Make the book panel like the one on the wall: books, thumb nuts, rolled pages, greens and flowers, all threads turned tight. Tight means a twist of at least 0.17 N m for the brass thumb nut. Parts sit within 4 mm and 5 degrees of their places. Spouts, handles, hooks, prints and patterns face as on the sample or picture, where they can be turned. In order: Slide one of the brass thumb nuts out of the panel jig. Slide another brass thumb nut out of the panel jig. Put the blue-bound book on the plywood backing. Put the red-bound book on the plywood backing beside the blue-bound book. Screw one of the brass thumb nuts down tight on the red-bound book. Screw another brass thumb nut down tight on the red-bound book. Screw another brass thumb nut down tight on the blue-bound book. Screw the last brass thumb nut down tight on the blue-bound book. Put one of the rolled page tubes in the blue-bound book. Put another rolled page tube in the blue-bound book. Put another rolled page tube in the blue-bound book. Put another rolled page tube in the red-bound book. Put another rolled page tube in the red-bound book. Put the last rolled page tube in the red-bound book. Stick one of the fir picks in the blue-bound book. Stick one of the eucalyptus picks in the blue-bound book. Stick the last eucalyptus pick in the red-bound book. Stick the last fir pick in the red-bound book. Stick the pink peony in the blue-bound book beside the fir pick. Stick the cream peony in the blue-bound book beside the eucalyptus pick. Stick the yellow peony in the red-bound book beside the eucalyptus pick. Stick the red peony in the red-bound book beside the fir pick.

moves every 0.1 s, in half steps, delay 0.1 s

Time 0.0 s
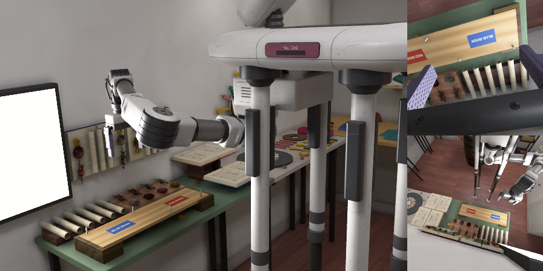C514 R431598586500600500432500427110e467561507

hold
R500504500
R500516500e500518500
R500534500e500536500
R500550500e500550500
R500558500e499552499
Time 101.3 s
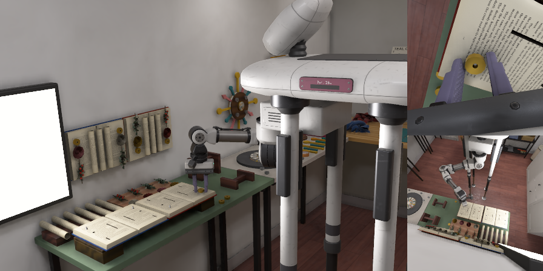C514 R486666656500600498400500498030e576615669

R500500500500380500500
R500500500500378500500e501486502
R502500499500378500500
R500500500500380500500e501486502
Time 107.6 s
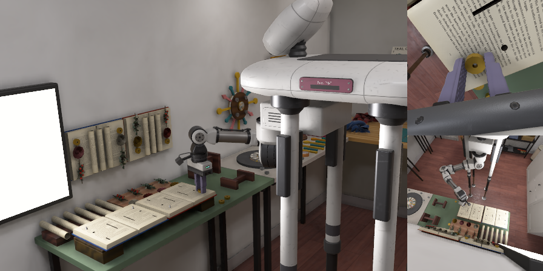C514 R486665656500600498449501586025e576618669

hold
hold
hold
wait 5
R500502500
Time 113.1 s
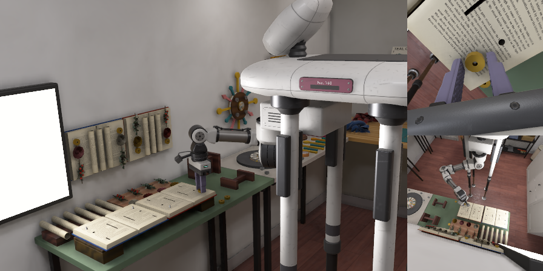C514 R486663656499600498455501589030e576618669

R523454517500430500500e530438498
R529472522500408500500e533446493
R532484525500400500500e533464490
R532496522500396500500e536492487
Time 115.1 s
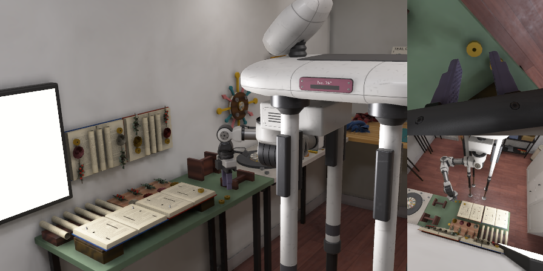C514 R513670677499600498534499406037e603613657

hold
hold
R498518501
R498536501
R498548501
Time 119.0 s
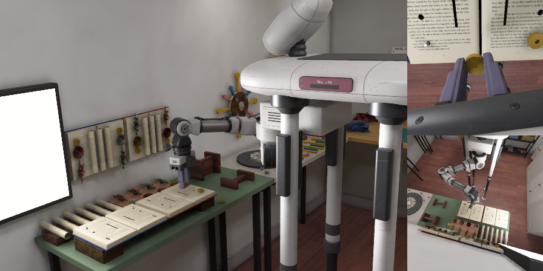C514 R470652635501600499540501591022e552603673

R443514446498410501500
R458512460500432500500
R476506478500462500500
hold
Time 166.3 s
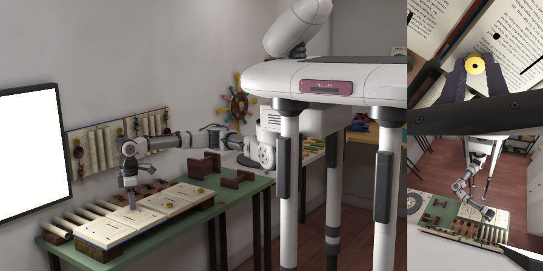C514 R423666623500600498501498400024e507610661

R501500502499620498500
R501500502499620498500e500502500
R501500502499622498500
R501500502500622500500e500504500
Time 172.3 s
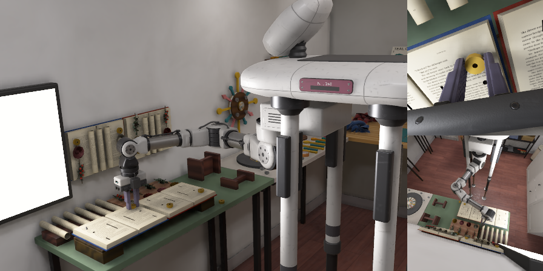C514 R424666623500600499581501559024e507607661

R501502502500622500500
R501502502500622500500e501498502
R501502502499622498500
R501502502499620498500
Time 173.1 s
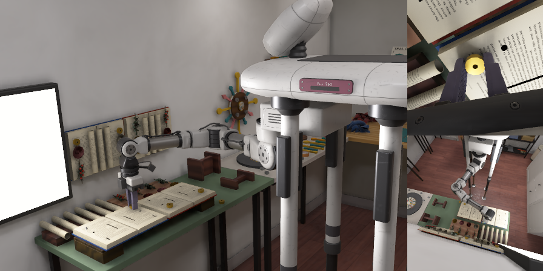C514 R424666623500600499551499414023e507609661

R500502500499622498500e500502500
R500502500499620498500
R500502500500620500500
R500502500500622500500e500504500
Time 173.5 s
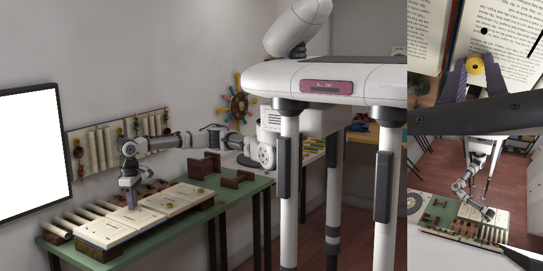C514 R424666623500600499471499404023e507610661

R500502500500622500500
R500502503499622498500
R500502503499620498500e503508500
R501500502500620500500
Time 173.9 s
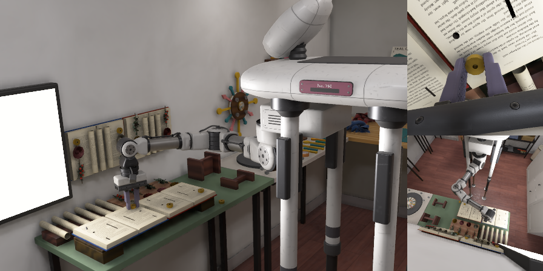C514 R424666623500600498409500458023e507611661

R501500502500622500500e500502500
R501502502500622500500
R501500502500622500500
R501500502499614498507e499508498
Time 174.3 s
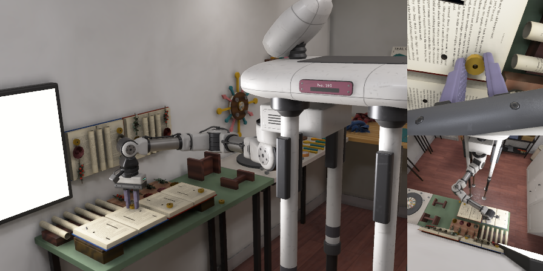C514 R423666623500600498408500539023e507612661

R501500502499574498500
R503500503502532499500
R503500503502506499500
R501500502
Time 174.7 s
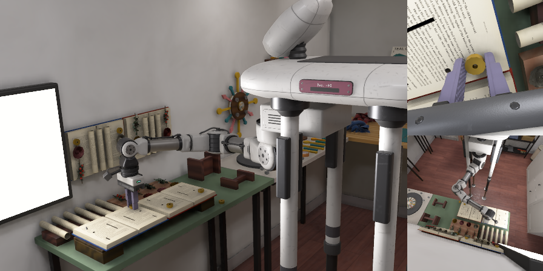C514 R424666623500600499433501574030e507613660

hold
hold
hold
R500500500500456500500
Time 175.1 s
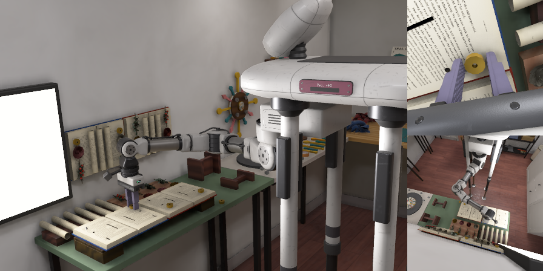C514 R424666623500600499433501574030e507613660

R499500498500412500500e501492502
R499500498500388500500
R500500500500386500500
R500500500500386500500e501490502
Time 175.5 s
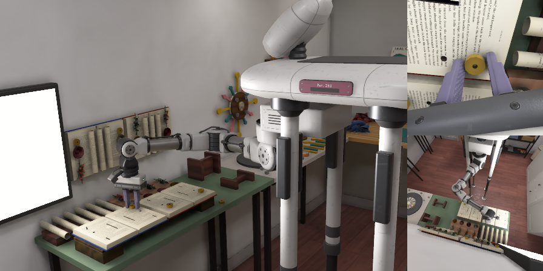C514 R423666623500600499404501526030e506612660

R500500500498386501500
R500500500500386500500
R500502500500392500488e501492502
R500500500500428500500
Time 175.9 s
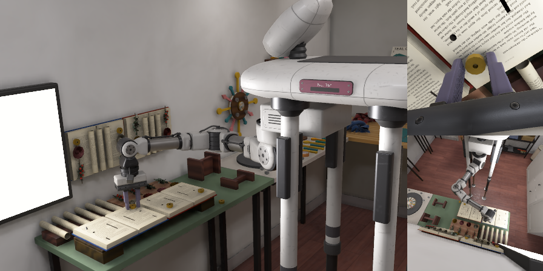C514 R424666623500600499413500450030e507612661

hold
hold
hold
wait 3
R500500500500548500500
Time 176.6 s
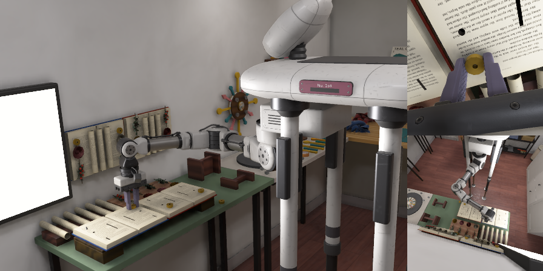C514 R423666623500600499426499433023e507610661

R500500500500596500500
R500500500500624500500e499508498
R500500500500626500500
R500500500499628498500e499506498
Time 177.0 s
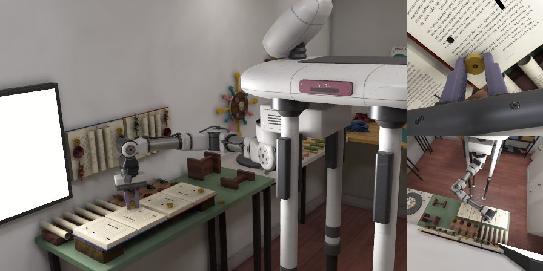C514 R423666623500600499402500478023e507612661

R500500500499620498500
R500500500500578500500
R500500500500532500500
R500500500500506500500
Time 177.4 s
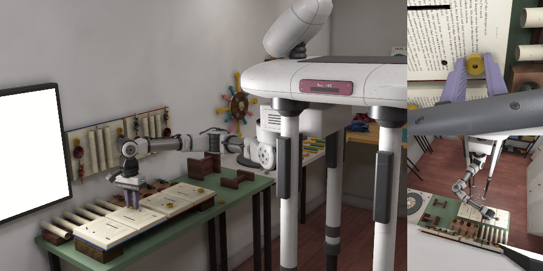C514 R424666623500600499414501552023e507614660

hold
hold
R500500500500514500500e501492502
R500500500500528500500
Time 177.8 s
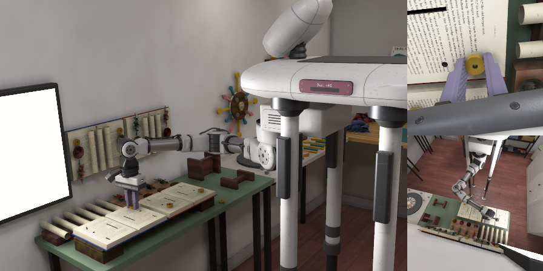C514 R424666623500600499416501554023e507614660

R500500500500538500500
R500500500500536500510
R500500500500524500507
hold
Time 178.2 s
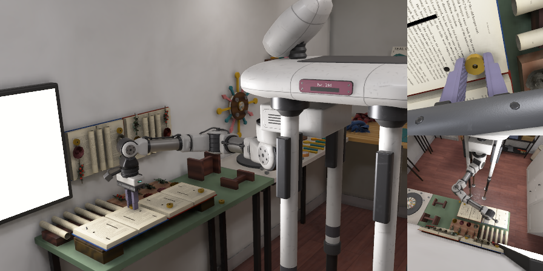C514 R424666623500600499430501571023e507614660

hold
hold
hold
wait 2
R500500500500456500500
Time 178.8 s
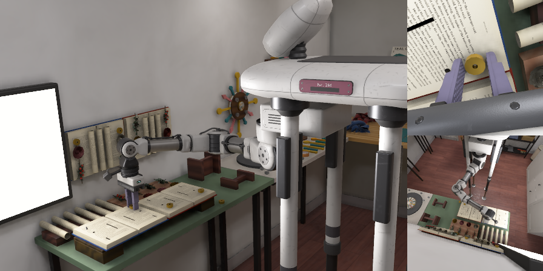C514 R424666623500600499433501574030e507614660

R500500500500412500500e497492500
R500498500500388500500
R501498502500386500500e498484501
R501500502500386500500
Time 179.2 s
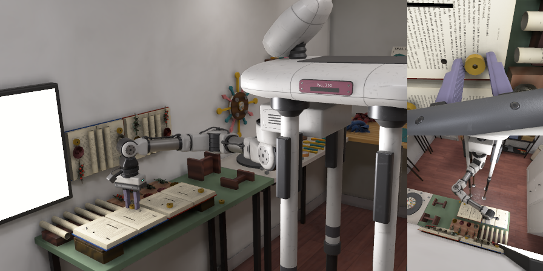C514 R423666623500600498403500526030e507612661

R500500500500386500500
R499500498500386500500e500496500
R500500500500394500489
R500500500500430500500
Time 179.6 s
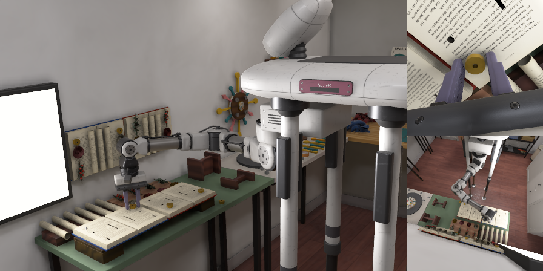C514 R424666623500600498409500459030e507612661

R500500500500470500500
hold
hold
hold
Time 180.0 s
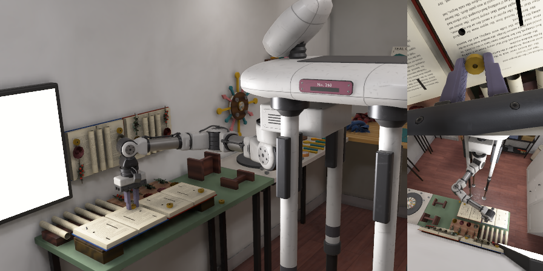C514 R423666623500600498426499433023e507611661

R500500500500500500495
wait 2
R500500500500550500500e501494502
R500500500500598500500
R500500500500624500500
R501500502500626500500e499510498
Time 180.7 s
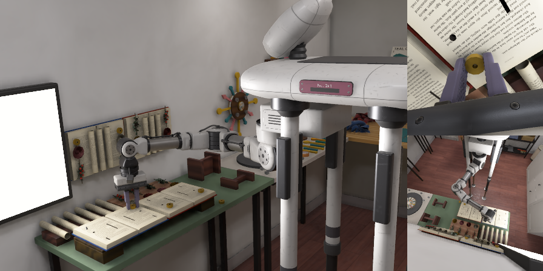C514 R423666623500600498405500469023e507611661

R501500502500626500500
R500500500500618500500e500500500
R500500500500578500500
R500500500500534500500
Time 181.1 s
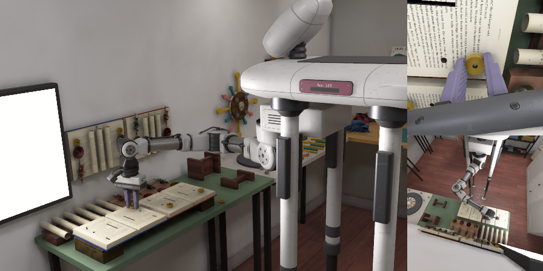C514 R424666623500600499412500548023e507613660

hold
hold
R500500500499514498500
R500500500499530498500
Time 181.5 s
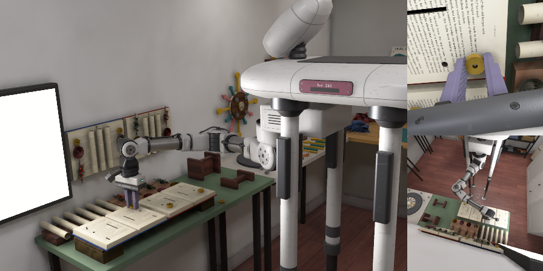C514 R424666623500600499416501554023e507613661

R500500500500538500500
R501500502500534500510
R501500502500522500507
hold
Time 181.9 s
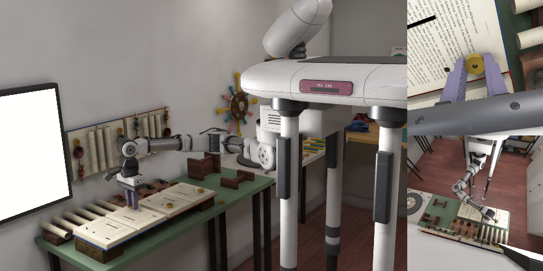C514 R424666623500600499431501573023e507614660

hold
hold
R500500500500500500500
R499500498
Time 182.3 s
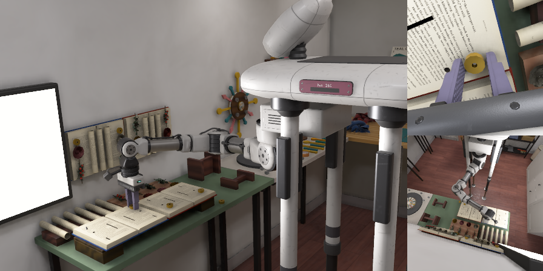C514 R424666623500600499433501574030e507614660

hold
hold
hold
R500500500500456500500e501492502
R500500500500412500500
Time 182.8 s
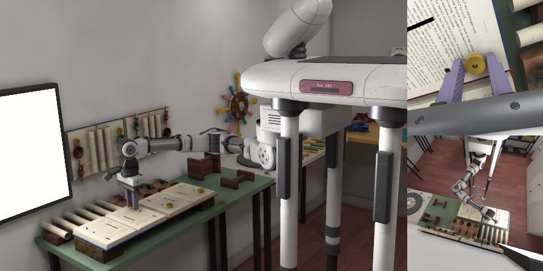C514 R424666623500600499433501574030e507614660

R500500500500388500500e497488500
R500500500500388500500
R500500500500386500500
R502500499500386500500e501492502
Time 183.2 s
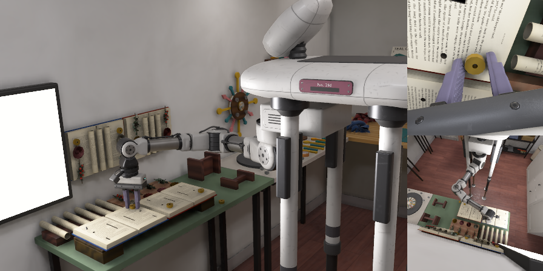C514 R423666623500600499401500517030e507612660

R500500500500386500500
R500498500500394500489e497488500
R500500500500430500500
R500500500500470500500
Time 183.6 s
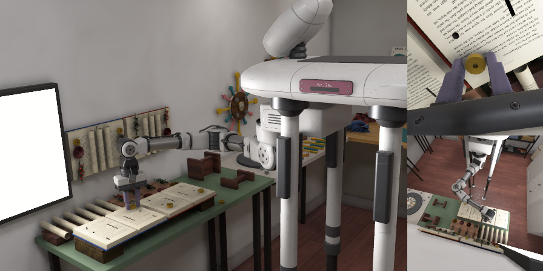C514 R424666623501600499418500443030e507611661

R500500500500494500500
hold
hold
R500500500500500500495
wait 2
R500500500500548500500
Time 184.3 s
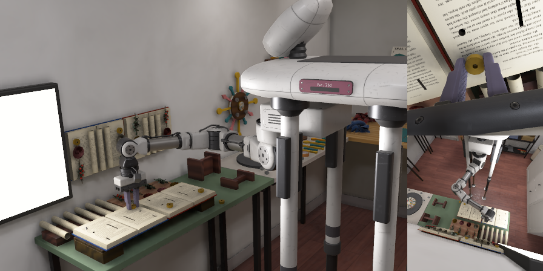C514 R424666623500600499426499433023e507610661

R500500500500598500500e500502500
R500500500500626500500
R500500500500626500500
R500500500500626500500e499508498
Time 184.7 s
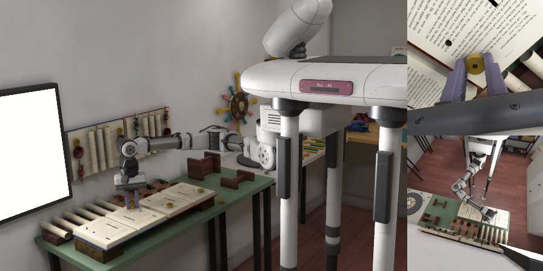C514 R424666623500600499400500501023e507612660

R501500502500618500500
R501500502500578500500
R501500502500534500500
hold
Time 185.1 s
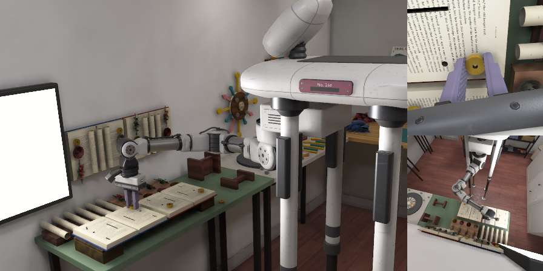C514 R423666623500600499415501553023e507613660

hold
R501500502500514500500
R501500502500528500500e501496502
R501500502502538499500
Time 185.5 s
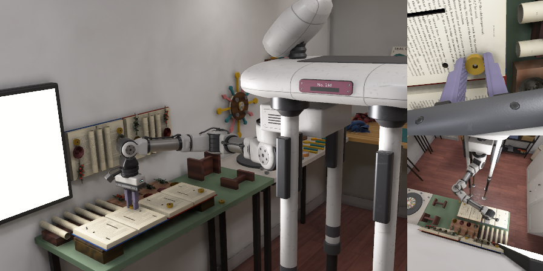C514 R423666623500600499421501562023e507613660

R501500502502536499510
R501500502500524500507
hold
hold
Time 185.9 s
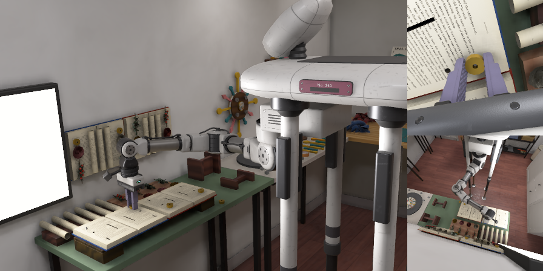C514 R423666623500600499432501574023e507613660

hold
hold
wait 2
R499500498500456500500
R499500498499414498500e497488500
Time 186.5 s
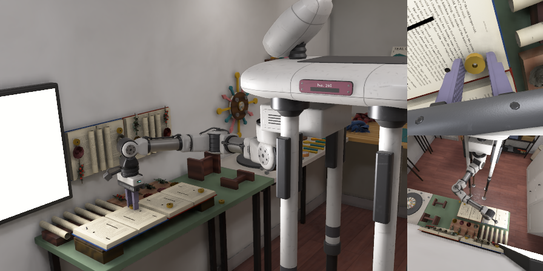C514 R424666623500600499433501574030e507614660

R499500498499388498500
R500500500500386500500
R502500499500386500500e500496500
R500500500500386500500
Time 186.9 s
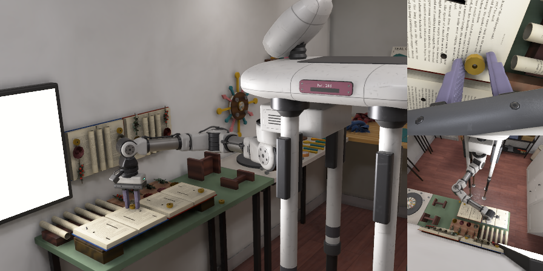C514 R423666623501600499400501507030e506612660

R500498500500386500500e501488502
R500500500500394500489
R500500500500430500500
R500500500500470500500
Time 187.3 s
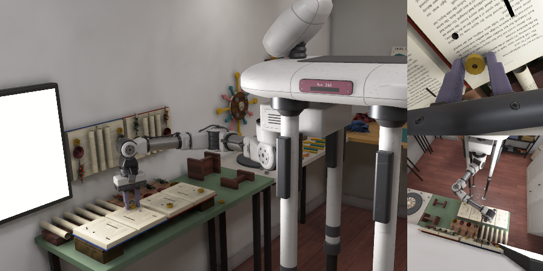C514 R424666623501600499422500437030e506611660

R500500500
hold
hold
R500500500500548500495e500500500
R500500500500598500500
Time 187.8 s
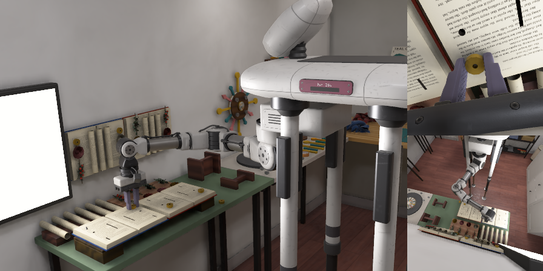C514 R424666623501600499425500434023e506611660

R500500500500626500500e500504500
R500500500500630500500
R500500500500630500500e500504500
R500500500500622500500
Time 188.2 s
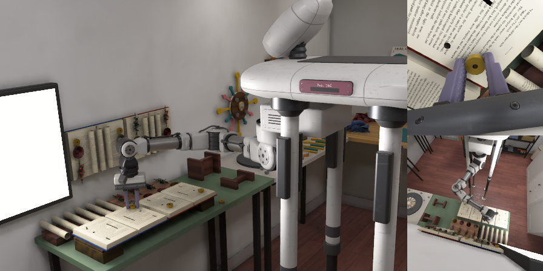C514 R424666623501600499400501499025e506612660

R500500500500580500500
R500500500500536500500
hold
hold
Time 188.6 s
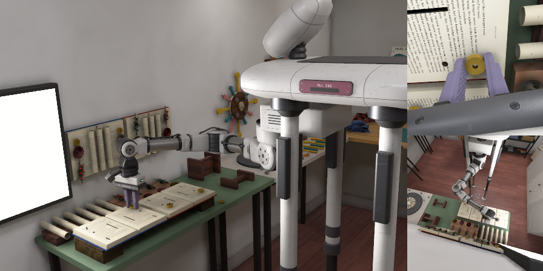C514 R423666623500600498415501553024e506613660

R501500502502516499500
R501500502502530499500
R500500500500540500500e500498500
R500500500500538500510
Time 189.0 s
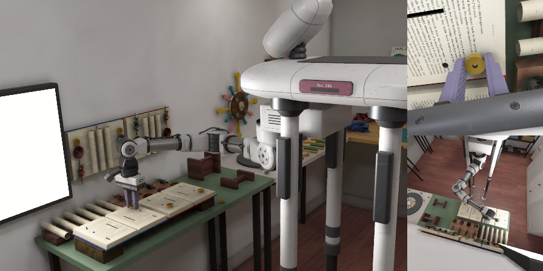C514 R424666623501600499421501561024e506613660

R500500500500526500506
hold
hold
hold
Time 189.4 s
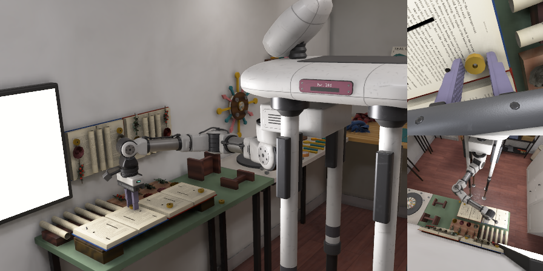C514 R424666623501600499433501574030e506613660

hold
R500476500
R506448500500496500507
R530420498500486500500e516462513
R558412500500468500500e542438527
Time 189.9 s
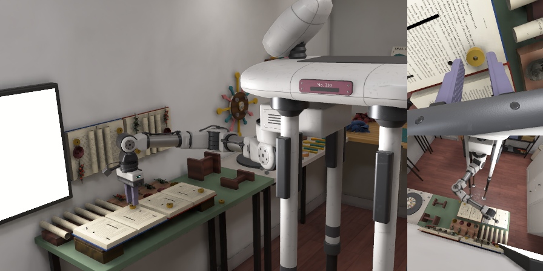C514 R424660623501600499432501573030e506611660

R588428517500442500500e579436540
R611454537500416500500e604462545
R624482552499400498500e624484544
R626496561499392498500e636480536
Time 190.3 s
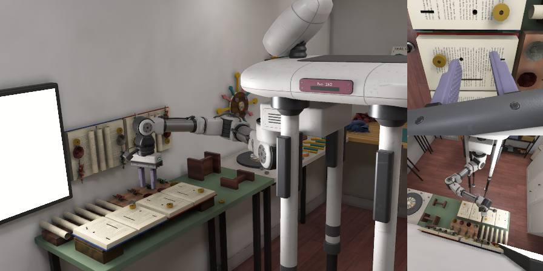C514 R445647629500600499404500529037e526601669

R625500564499388498500e641488527
R627500563500388500500e642504516
R627502563500390500500e644502503
R625502564500390497500e648488492
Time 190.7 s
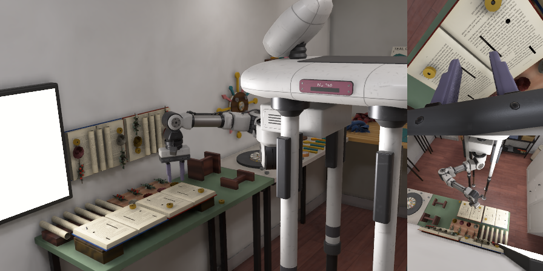C514 R467646640499600498407499463037e548600673

R625502564500390497500e646498480
R623506564499390498500e640518470
R615526565499394498500e637508460
R603552565500400500500
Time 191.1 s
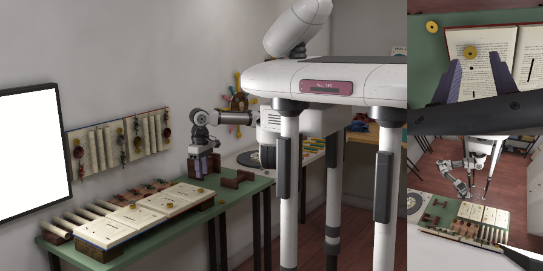C514 R491647653499600498457498410037e577600670

R578582557502418499500
R550600549500438500500e552552472
R528592536502458499500
R519566526502472499500
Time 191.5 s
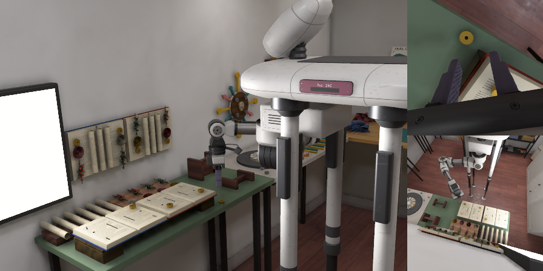C514 R506665665499600498511498401037e597609661

R508536512
R502514506500496500500
hold
hold
